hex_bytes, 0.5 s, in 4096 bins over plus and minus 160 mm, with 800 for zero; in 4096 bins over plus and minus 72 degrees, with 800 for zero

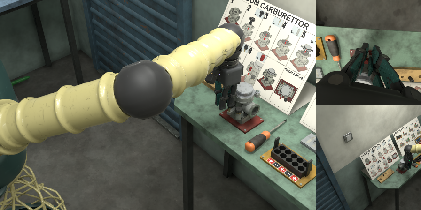R 163 941 1102, -1 100 -1, -41 0 91, 11. Camera 1051, -3 65 76, 100 5 0

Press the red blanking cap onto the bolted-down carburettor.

7FD8058818008007FFFFF
